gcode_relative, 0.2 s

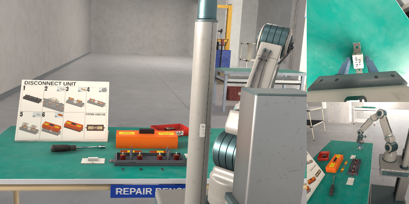R 435 -232 874, 0 0 -100, -71 70 0, 46. Base. Camera -860 358 1339, 98 -12 -18, -11 -99 4

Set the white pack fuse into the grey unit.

G91 G1 X0.0 Y0.0 Z-0.5 A0.3 B-0.4 C0.0 S6.3
